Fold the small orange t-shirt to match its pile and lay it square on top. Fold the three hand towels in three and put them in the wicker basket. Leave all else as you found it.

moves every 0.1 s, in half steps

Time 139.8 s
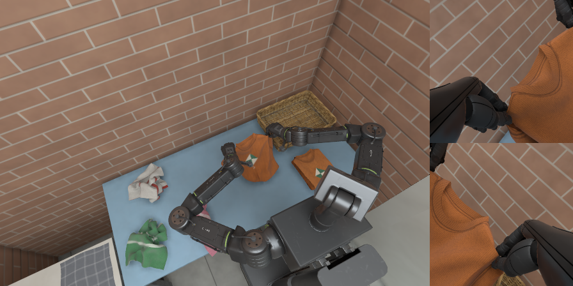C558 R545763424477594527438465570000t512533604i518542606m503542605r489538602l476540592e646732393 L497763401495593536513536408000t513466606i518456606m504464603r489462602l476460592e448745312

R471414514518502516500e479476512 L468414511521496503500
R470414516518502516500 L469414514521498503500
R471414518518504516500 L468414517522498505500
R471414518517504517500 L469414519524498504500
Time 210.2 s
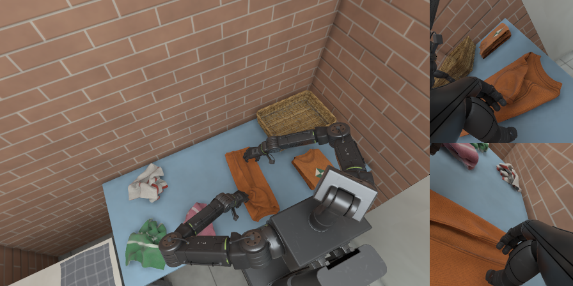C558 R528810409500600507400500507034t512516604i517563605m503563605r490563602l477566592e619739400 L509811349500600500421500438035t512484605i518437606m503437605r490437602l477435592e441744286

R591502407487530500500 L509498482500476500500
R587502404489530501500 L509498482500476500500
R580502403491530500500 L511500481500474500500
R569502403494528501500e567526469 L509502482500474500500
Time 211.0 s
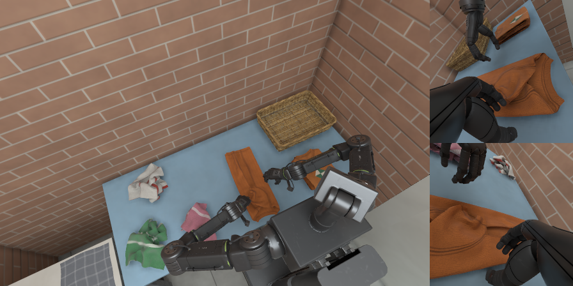C558 R550810376500600500407500538034t512516604i517563605m503563605r490563602l477566592e642750390 L513812344500600500444500417035t512484605i518437606m503437605r490437602l477435592e443749280

R528514400500518500500 L533510491500472500500
R523516408500518500500 L534512493501472502500
R518518416500516500500e485550478 L534514493501476502500e518538516
R513518430500516500500 L532516492502480499500
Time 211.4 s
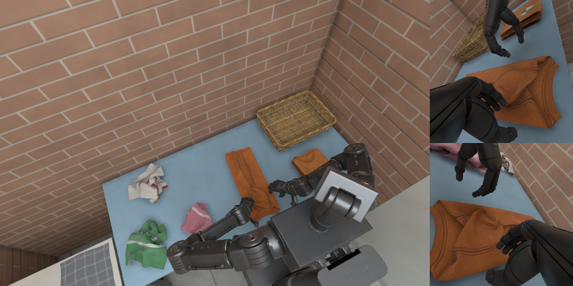C558 R554813360500600500412500547034t512516604i517563605m503563605r490563602l477566592e642760385 L519813343499600500457500410035t512484605i518437606m503437605r490437602l477435592e446756281

R510520442501514502500 L529518491502484499500
R510526451502512504500 L526524490504486498500
R508528461503510505500 L524526489506488499500
R506530471503508505500 L521526488508492498500
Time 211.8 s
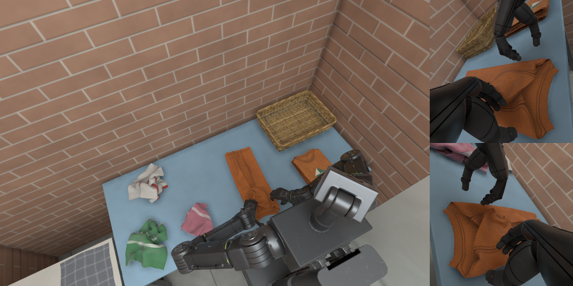C558 R555817353498600501416498553034t512516604i517563605m503563605r490563602l477566592e640767381 L523817342500600502465502406035t512484605i518437606m503437605r490437602l477435592e449762282

R504526480503506505500 L517522490505494497500
R502520486 L512518492505496497500
R500512491 L506512495
R500508496503500501500
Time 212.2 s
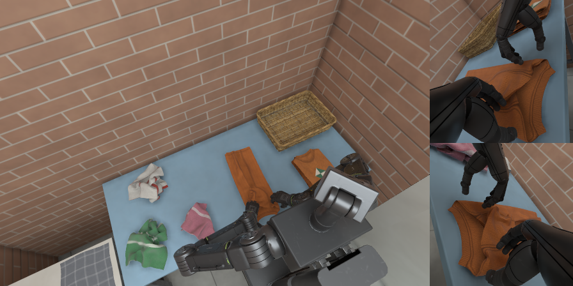C558 R555819350496600502417495555034t512516604i517563605m503563605r490563602l477566592e640770378 L525819341502600505467505406035t512484605i518437606m503437605r490437602l477435592e451765280

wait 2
R502502499500500500500
hold
R502506499 L501508497
R502516499501500502500 L499518494502496499500
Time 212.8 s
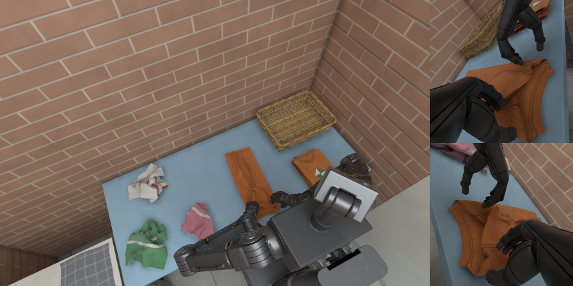C558 R555820351496600503417495555034t512516604i517563605m503563605r490563602l477566592e640770378 L524820341502600505467505406035t512484605i518437606m503437605r490437602l477435592e451765279

R499526498502500504500 L499528489502494499500
R499532498 L499532487504492498500
R499532498502500504500e501504497 L499532487504494500500
R500532500502500504500e501502497 L499532487504494500500
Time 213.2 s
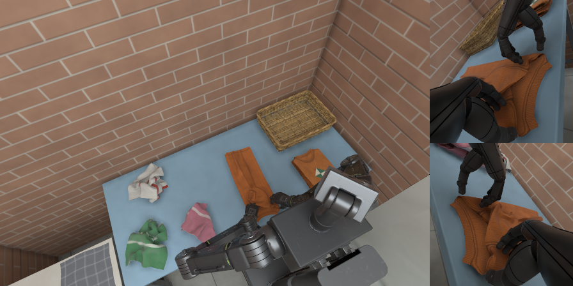C558 R555824351494600504417493555034t512516604i517563605m503563605r490563602l477566592e641771376 L524824339502600507471507405035t512484605i518437606m503437605r490437602l477435592e453767276

R502528499502500504500e501502497 L499528489504494500500
L501518493502496499500
hold
hold
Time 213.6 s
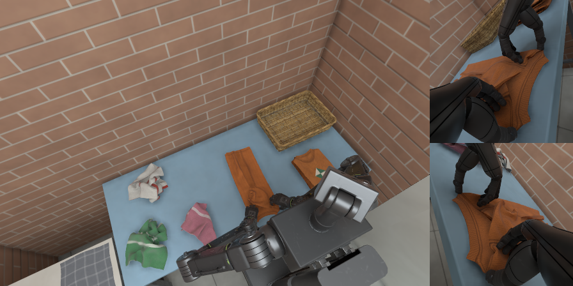C558 R555828351493600504417492555034t512516604i517563605m503563605r490563602l477566592e641772376 L524828338502600508473509404035t512484605i518437606m503437605r490437602l477435592e454768275

hold
hold
hold
R497502499
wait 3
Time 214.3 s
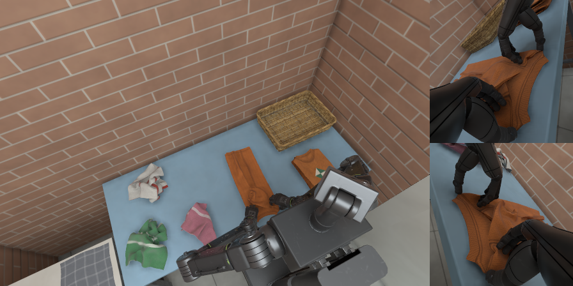C558 R555828351493600504417492555034t512516604i517563605m503563605r490563602l477566592e641772376 L524828338502600508473509404035t512484605i518437606m503437605r490437602l477435592e454768275

R502502499
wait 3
R500504500 L499504498
R500506500 L499506498
R499508498 L500508500
R501508497 L502508499
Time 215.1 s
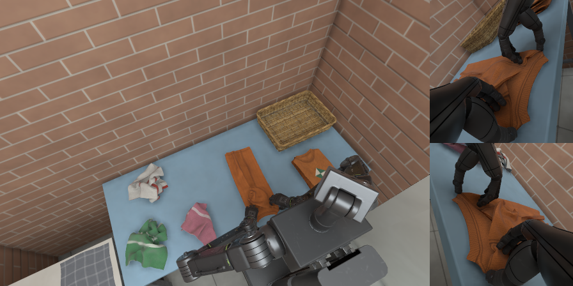C558 R554828351493600504417491555034t512516604i517563605m503563605r490563602l477566592e641772376 L524828338502600508473509404035t512485605i518437606m503437605r490437602l477435592e454768274

R502508499
Rm500501501
Lt501500500
Rt501499501 L500506500
Lm500500501
Li500500499
Ri501501500 Lt501500500
Rt501498500 Lt502500500
hold
Rm500501500 Li500500501m501500500
hold
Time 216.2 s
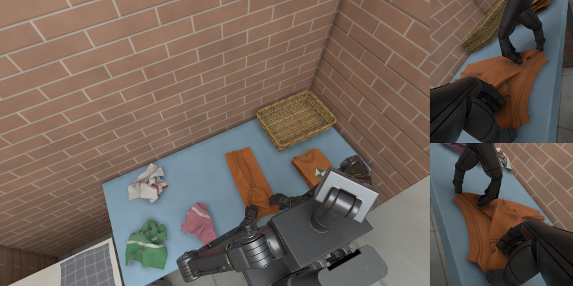C558 R554828351493600504417492555035t512516604i518563605m503563605r490563602l477566592e641772376 L524828338502600508473508404036t512485604i518436605m504437606r490437602l477435592e454768275

Lt502499501
Rt501501500i500497500m500498500r500498500l500499500 Lt501497501i500503500m500503500r500503500l500502500
R498506501t500504500i499495500m500495500r500496500l500497500 L503506501t500495500i500506500m499506500r500506500l500504500
R496506502 L502506504t500494500
R493506503i500495500m500495500r500496500l500497500 L503506505t500493500i500506500m500506500r500506500l500504500
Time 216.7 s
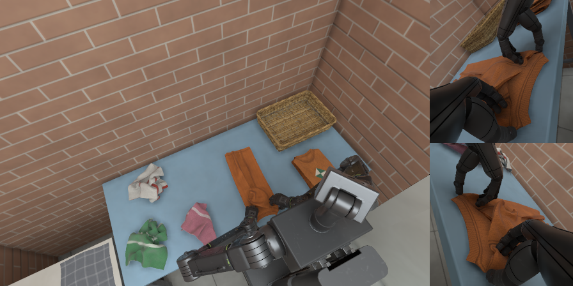C558 R554828351493600504417492555029t512517604i517559605m503559605r490560602l477563592e640772376 L524828338502600508473508404028t512483605i518441606m503442606r490442603l477438592e454768275

R494506505t500504500i500495500m500495500r500496500l500496500 L502504508i500506500m500506500r500506500l500504500
R494506505t500504500i500495500m500495500r500496500 L502504508t500494500i500506500m500506500r500506500l500505500
R494504505t500504500i500495500m500495500r500496500l500496500 L502504508t500493499i500507499m500506499r500506500l500505500
R493504503t500505500i500495500m500495500r500496500l500495500 L503504507t500493499i500507499m500506499r500506500l500506500
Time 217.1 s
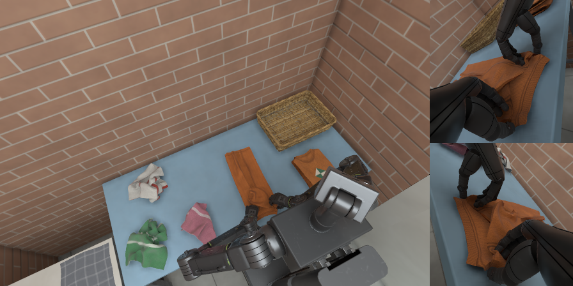C558 R553828352493600504417491555020t512521604i518554605m503553605r490555602l477559592e639772376 L524828340502600508473509404015t512476605i518448605m503448605r490449603l477444592e454769276

R493506503t500505500i500495500m500496500r500496500l500495500 L503506507t500494500i500506500m500506500r500506499l500506500
Rt500505500i500495500m500496500r500496500l500494500 Lt500495500i500505500r500506499l500506500
Rt500505500i500495500m500496500r500496500l500494500 Lt500495500i500505500m500505500r500506500l500506500
Rt500505500i500495500m500496501r500496500l500494500 Lt500493500i500506500m500506500l500506500
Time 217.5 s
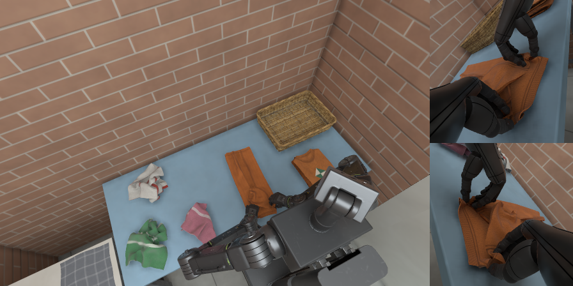C558 R552828352492600505417491555010t512526605i518548606m503548605r490550602l477551592e639772377 L525828341502600509473509404006t513472605i518453606m503453606r490456602l476452592e454769277

R502506499t500505500i500494500m500496501r500496500l500494500 Lt500493499i500506499r500505500l501506500
Rt500505500i500494500m500495500r500496500l500494500 Lt499492499i500507498m500506499r500506500l501506500
Rt500506500i500493499m500494500r500496500l500494500 L499506498t499491499i500506498m500501499l501506500
Rt500507500i500492498m500494500r500496500l500494499 Lt500489497i499504499m501503499
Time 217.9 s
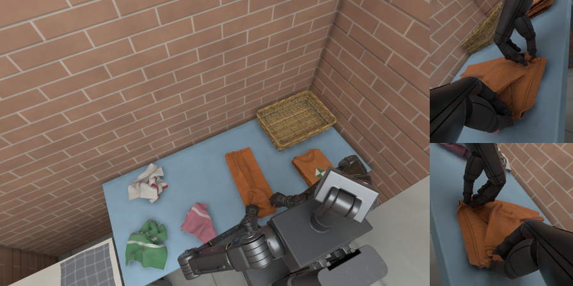C558 R552828352492600505417491555003t512528606i518544606m503544606r490545602l476544592e639772377 L525828341502600508473509404000t513469606i519458605m503456606r490461603l477459592e454769277

Rt500508499m500499500r500496500l501495499 Lt502474489i498512495m501508497r500501499
Rt501513496i499492497m500496498r500493500 Lt504462477i497520489m501513494
Rt503529488i498484493m501491496 Lt506459473i497524487m501514493
Rt506541476i496476487m501487493 L502506499
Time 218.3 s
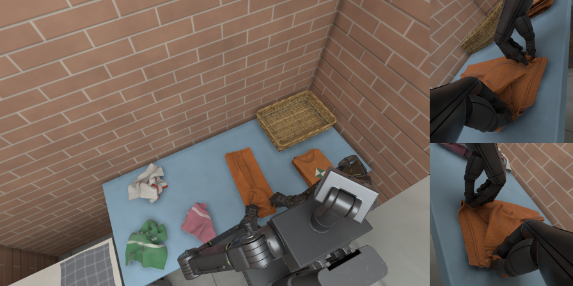C558 R552828352492600505417491555001t512530606i517544606m503543606r490539602l477540591e639772377 L525828341502600508473509404000t514467605i518457606m505456606r490462602l477460592e454769277

Rt507543473i497474486m502486493
hold
hold
Rm502488493
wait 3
Lm501513493
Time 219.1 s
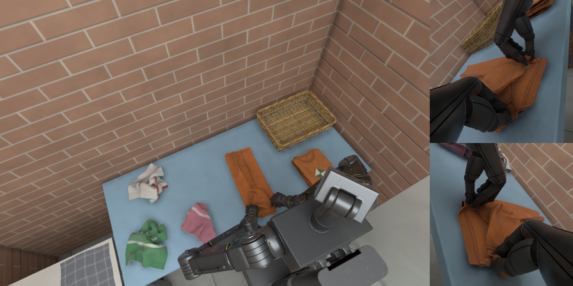C558 R552828352492600505417491555000t512531605i518544606m502542605r490538602l477540591e639772377 L525828341502600508473509404000t513467605i518457606m504457606r490462602l477460592e454769277

hold
hold
hold
Lt506463475
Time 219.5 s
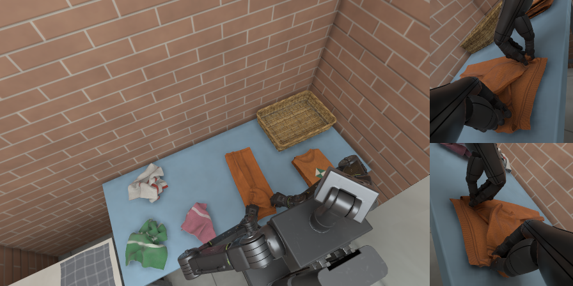C558 R552828352492600504417491555000t512530605i518543606m502541605r490538602l477540591e639772377 L525828341502600508473509404000t511452599i518461604m503463603r490462602l477460592e454769277

Lt507477483
Lt507478484
hold
Lm501505497
Lm501504498
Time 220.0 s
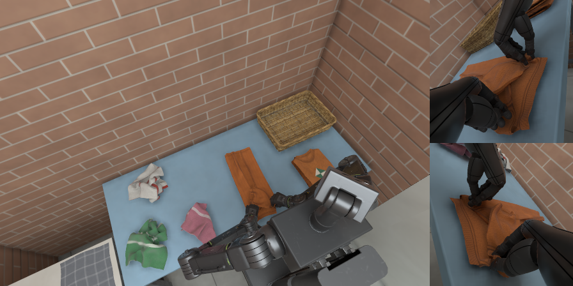C558 R552828352492600504417491555000t512530605i518543606m502541605r490538602l477540591e639772377 L525828341502600508473509404000t511449598i518462604m504467601r490462602l477460592e454769277

hold
Lt506480485
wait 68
R499494507499502498500 L496490506
R499478516499504498500 L492474515498498501500
R494456529498508496500 L486454526496496502500
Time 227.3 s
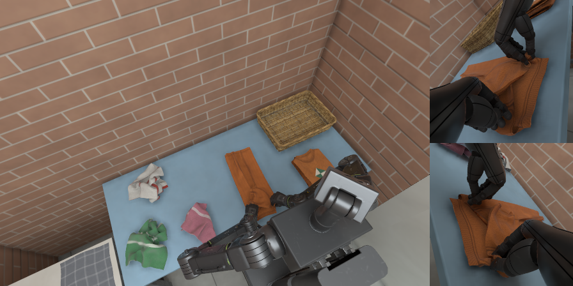C558 R552827353493600504417492555000t512530605i518543606m502541605r490538602l477540591e639772377 L524826342502600508474508404000t511449598i517463603m504467601r490462602l477460592e454769277

R492440539497510495500 L482440537494496501500
R488432545497510493500 L479432545492496502500
R488430550495510494500e484458541 L479432550492494502500
R485432553495508494500 L479432554492494502500t505487492i499511493m500499500r500498500l500499500
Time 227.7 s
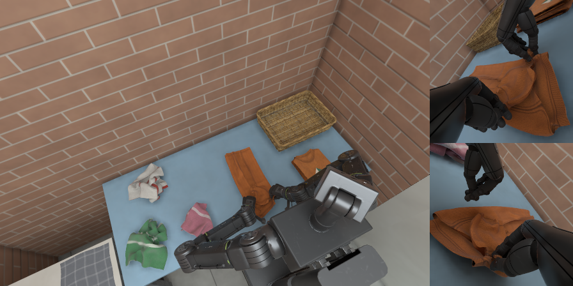C558 R550816361497600502420496560000t512530605i518543606m502541605r490538602l477540591e637767382 L521815349501600504476504403000t511449598i517463603m504467601r490462602l477460592e451765284

R482434557495508494500 L478434557492492502500t504492497i500508495m499497501r500496500l500496500
R480436560494508492500 L479436559490492502500t503496500i500505496m499496502
R479438563494508492500e474442543 L479440563490492502500t502502503i502503497m499494503e493472570
R478444566494508492500e470426549 L478446566490492502500t502512506i503497499m498492504e498468572
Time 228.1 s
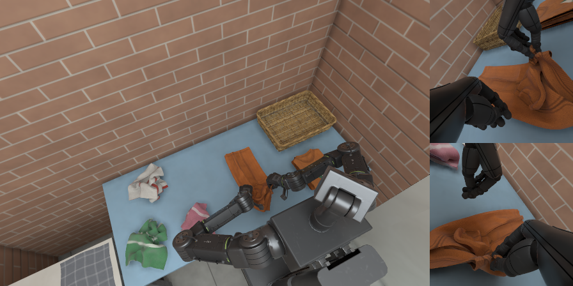C558 R547804371501600498423502564000t512530605i518543606m502541605r490538602l477540591e634759389 L517804359500600498481498402000t511449599i519463602m503465601r490458602l477457592e450762294

R477452568494508492500e468412550 L478450570490492502500t500514505i501496500m499493503e497460574
R474458572494510492500e468406546 L477458573490490502500t499512504m499495502e496448577
R475464574492510493500e470406540 L476462575490490502500t498510504e495436578
R476468571492510493500e472414531 L477470573490492502500e495430573
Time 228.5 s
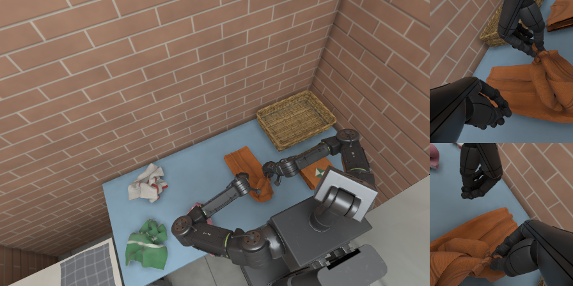C558 R543797383506600494427508568000t512530605i518543606m502541605r490538602l477540591e629744397 L513797371499600492486492401000t512451601i520461601m503463602r490458602l477456592e449754306

R479474567492508493500e475426523 L477474568490492502500e497430565
R482480555495506494500e479442516 L481482558492494502500t498511504i501498501m499495502e500438553
R486488542e483458510 L485486543496494500500t497512504m500495502e504458538
R491494524499502498500 L491494524e503476521
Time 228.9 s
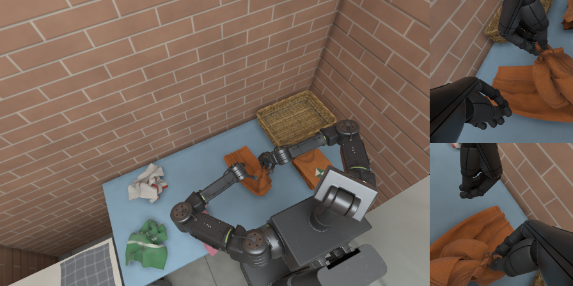C558 R540793394509599490430514570000t512530605i518543606m502541605r490538602l477540591e625734400 L509793382499599486490486401000t512452602i520460602m503462602r490458602l477456592e449744316

R496498511 L496498511500498500500t497511503i501499501
Lt496511503
Li501499501
Li501499501
Lt496509503i501499500m499496502
Lt495509503
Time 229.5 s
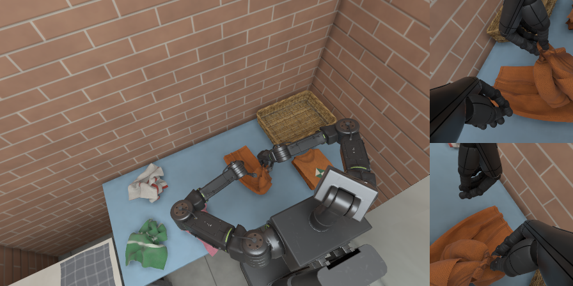C558 R539792395510599490430514570000t512531605i518543606m502541605r490538602l477540591e624733400 L509792384499599486491486401000t513452601i521460602m503462602r490458602l477456592e449743317

Li501499500
hold
hold
Lt496510503i501498501
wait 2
Lt496508503i500499500m500496502
Li501500500
Li501500500
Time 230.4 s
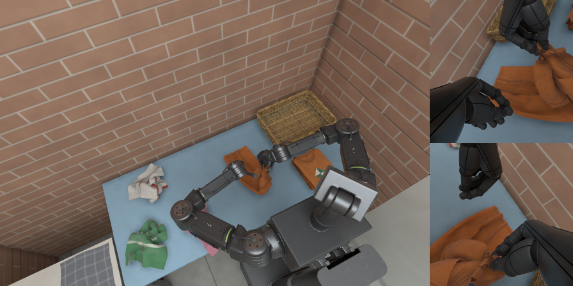C558 R539792395510599490430514570000t512531605i518543606m502541605r490538602l477540591e625733400 L509793384499599486491486401000t513453602i522460603m504462602r490458602l477456592e449743317

Lt495509503i500499501
Lt495510502
hold
hold
Lt495507503i500500499
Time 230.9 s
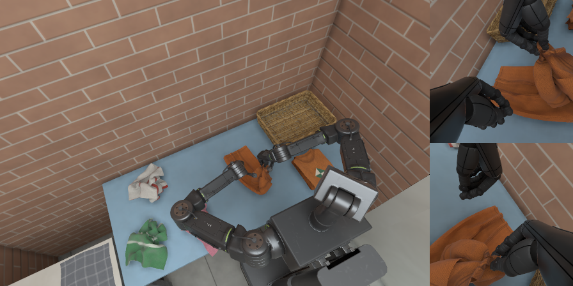C558 R539792395510599490430514570000t512531605i518543606m502541605r490538602l477540591e625733400 L509793384499599486491486401000t513454602i522459603m504462601r490458602l477456592e449743317

hold
hold
Lt495509503i501499501
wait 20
Li499500500
hold
hold
hold
Li501500500
hold
Li501499500
Li500499500
hold
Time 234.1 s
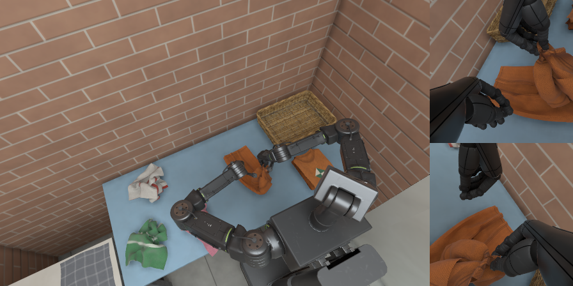C558 R539792395510599490430514570000t512531605i518544606m502541605r490538602l477540591e625733400 L509793384499599486491486401000t513455603i523459603m504461602r490458602l477456592e449743317

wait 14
Li501500500
hold
Lt494508502
hold
hold
hold
Lt495508502
hold
hold
hold
Lt495506502
Li500501500
Lt495508502i500500501
hold
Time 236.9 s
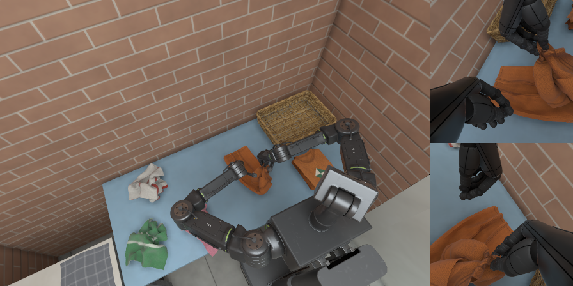C558 R539792395510599490430514570000t512531605i518544606m502541605r490538602l477540591e625733400 L509793384499599486491486401000t513455603i523459604m504461602r490458602l477456592e449743317

Lt495509502i500499500
hold
Lt495506502i500500499
hold
hold
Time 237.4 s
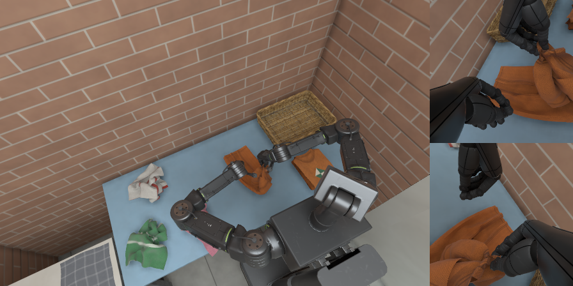C558 R539792395510599490430514570000t512531605i518544606m502541605r490538602l477540591e625733400 L509793384499599486491486401000t513455603i522459603m504461602r490458602l477456592e449743317

Lt495508502
hold
hold
Lt495507502
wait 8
Li499500500
hold
hold
hold
hold
hold
hold
hold
Li500500501
Li501500500
Lt495508502
hold
hold
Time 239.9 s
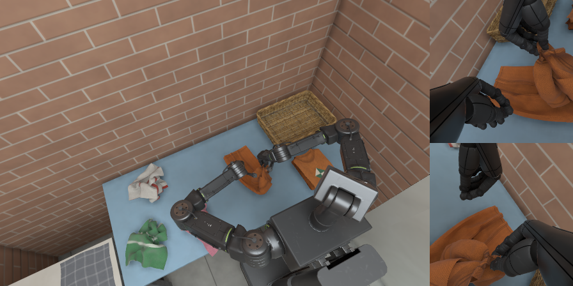C558 R539792395510599490430514570000t513531605i518544606m502541605r490538602l477540591e625733400 L509793384499599486491486401000t513455603i523459603m504461602r490458602l477456592e449743317

hold
hold
Lt495507502
hold
hold
Li499500500
hold
hold
hold
hold
hold
hold
hold
hold
Li501500500
hold
hold
hold
hold
hold
hold
Li499500500
hold
hold
hold
hold
hold
hold
hold
hold
hold
hold
Lt494507502
Li501500500
hold
Lt494508502
hold
hold
Li499500500
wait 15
Li501500500
hold
hold
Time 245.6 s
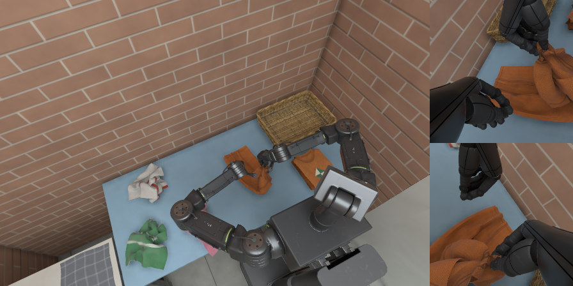C558 R539792395510599490430514570000t513531605i518544606m502541605r490538602l477540591e625733400 L509793384499599486491486401000t513455603i522458603m504461602r490458602l477456592e449743317

hold
hold
Li499500500
hold
hold
hold
Li500501500
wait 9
R511510490503500501500 L507502490502502499500t494508502i499503499
R525520482504498503500 L511504481504504500500t494514503i500496501m499490503r499494501l499495500
R543532469504494505500 L520508471506506499500t494521503i501485502m499482503r500486501l498485501
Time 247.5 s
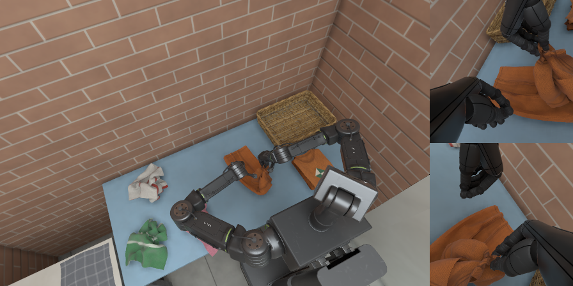C558 R540794394509599491430513570000t513531605i518544606m502541605r490538602l477540591e626734400 L509793383499599487490487401000t513457603i522459603m503461602r489457602l477456592e449743316

R555542461507492506500 L526510461509508500500t494530502i500476500m499475502r500478500l499479500
R562548453508490507500 L531514457511508499500t496524501i500480500m500481501r501484500l501482500
R564552452508488507500 L532516456511508499500t500516500i499488500m501487500l501490499
R564554452505486506500 L535518457508508498500t501507499i499495500m501494500r500495500l501495499
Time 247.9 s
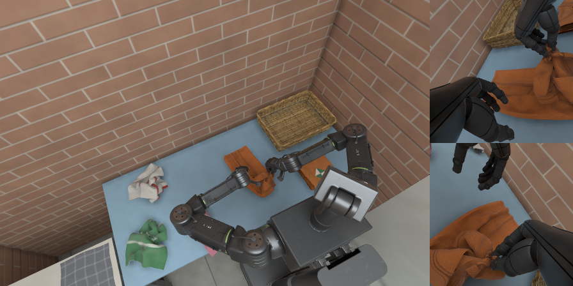C558 R550801387506600496426507567000t513531605i518544606m502541605r490538602l477540591e636739396 L514794376499600493486493401036t507484606i523436604m503437604r490437603l477434593e449746313

R562554453505484506500e565518469 L536522459508508498500t502503499i498498500
R562556453505482506500e562516467 L535524461508508498500t502501499i497499500
R562556453505482506500 L537526461508510498500t502500500m500500501
R559558452506482508500 L536526459510510498500t502500500i498500501
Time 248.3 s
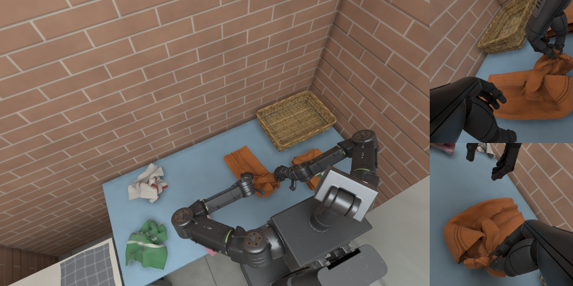C558 R560810380502600499419502559000t513531605i518544606m502541605r490538602l477540591e647743390 L520798370499600498481498402041t510487605i520434604m504433604r489434602l477432592e449750311

R555560452504482509500 L535526457510510498500
R549560453505482511500 L533528458512508497500i499501500
R542556458505484511500 L531528459512508497500t501500500i499501500
R535546466506488508500 L524524467512506497500
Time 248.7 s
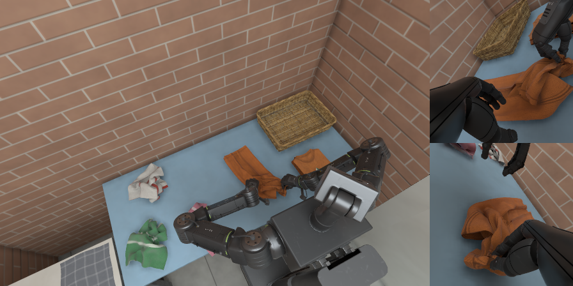C558 R569820372496600502414495550000t513531605i518544606m502541605r490538602l477540591e656747383 L526802363501600505475505403041t511487605i519434605m504434605r489434602l477432592e450756307

R525536473503490507500 L519518474e501512488
R514524482 L510512484505502497500t501500499m500501500
hold
R503504496 L503504496
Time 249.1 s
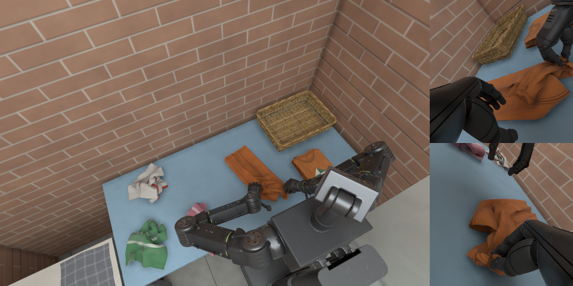C558 R572825369493600504412492546000t513531605i518544606m502541605r490538602l477540591e659748380 L528805360502600508474509404040t512487604i518434605m504434605r489434602l477432592e451758305

hold
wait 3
L499502498
L497502499
hold
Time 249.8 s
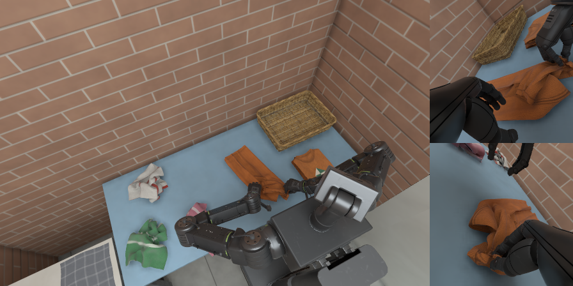C558 R572824369493600504412492546000t513531605i518544606m502541605r490538602l477540591e659748380 L528805360502600508474509404040t512487604i518434605m504435605r489434602l477432592e451758305

hold
L499502498
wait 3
R502502499504498503500 L513504499t500495500i500505500m500505500r500505500l500505500
R503502501504496505500 L526510499500498500500
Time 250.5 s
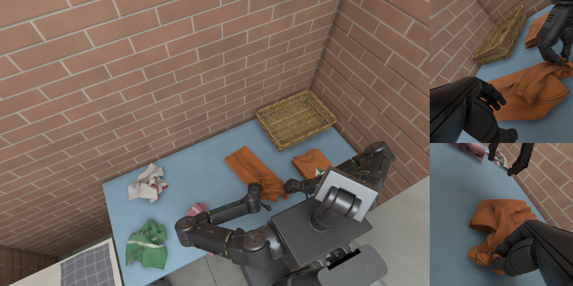C558 R572824369492600504412491546000t513531605i518544606m502541605r490538602l477540591e659748380 L529805360503600509474509404036t512485604i518437605m504437605r489436603l477435592e451758305

R505500502506494508500 L546518498r500505500l500505500
R508500503505492511500 L557524500498496501500t501500500i499500500m499500500
R509500505507492514500 L564530499500496500500t501491499i499504500m500502500
R511500506508492516500 L564532499500496500500t500499500i500501500m500501500
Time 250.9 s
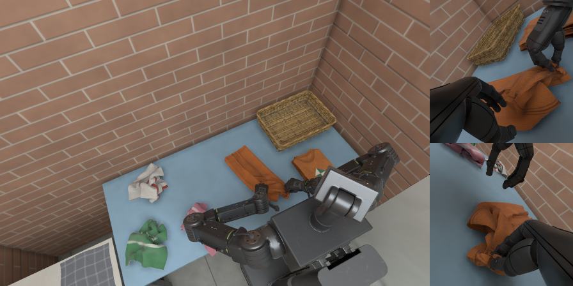C558 R573824370485599507411483541000t513531605i518544606m502541605r490538602l477540591e662747377 L538809361502600508476508403027t513480604i517440605m503440605r489440602l477438592e458765311

R511500506509492518500 L559538499t500494499i500504499m500502499e551540533
R511502506509492518500 L555542500t500502501i500499500m500500501
R511504506509492518500 L550544499m500500501
R511504506508492516500 L544544499
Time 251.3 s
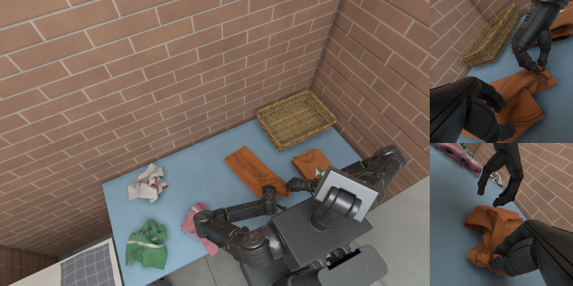C558 R574824372474596511411472536000t513531605i518544606m502541605r490538602l477540591e666746373 L548816361502600508477508403027t513480605i517440605m503440606r489440602l477438592e466772315

R511502504505492515500 L532538498
R510502502503494512500 L523532498
L513520499
R502504499502500504500
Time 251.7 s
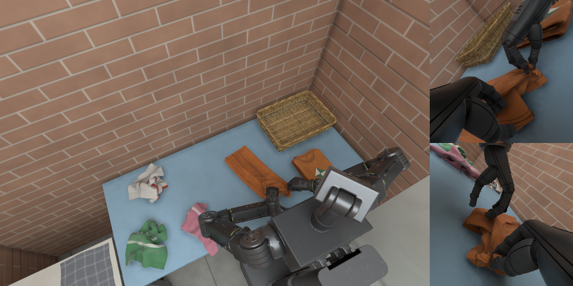C558 R576824372468594512412466533000t513531605i518545606m502541605r490538602l477540591e669746371 L552821361502600508476508403028t513481605i517440605m503440606r489440602l477438592e471776316

R500502500
hold
hold
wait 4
L501514502498500501500
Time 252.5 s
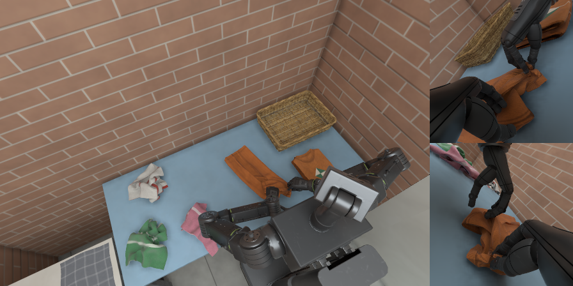C558 R576824373468594512412465533000t513531605i518545606m502541605r490538602l477540591e669746370 L552821361502600508476508403028t513481605i517440605m503440606r489440602l477438592e471776316

L502526504496500502500
L501536506496498502500
L501536506496498502500e510502507
L500526504
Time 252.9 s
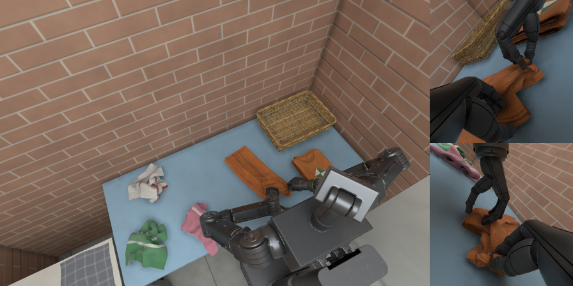C558 R576824373468594512412465533000t513531605i518545606m502541605r490538602l477540591e669746370 L552826362501600506477506403028t513481605i517440605m503440606r489440602l477438592e473777316

hold
L499506498m500500499
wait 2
Lm500499500
L499504498
Lm500499501r500500499
L499506498i501500501
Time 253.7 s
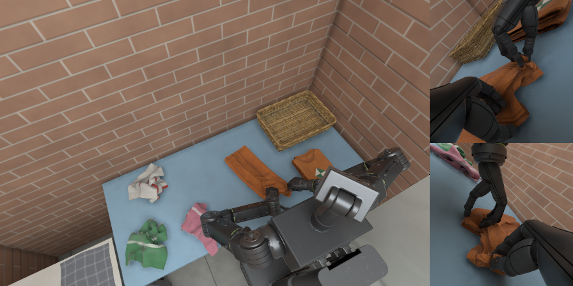C558 R576824372468594512412465533000t513531605i518545606m502541605r490538602l477540591e669746370 L552827362501600506477506403027t513481605i518441605m503441605r489440602l477438592e473777316

hold
hold
Lr500500501
Li500499500
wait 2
Lm500499501
hold
Lt500494500i500506500m500504501r500506500l500505500
L500506500m500505500
Lt500494500i500507500m500505500r500506500l500505500
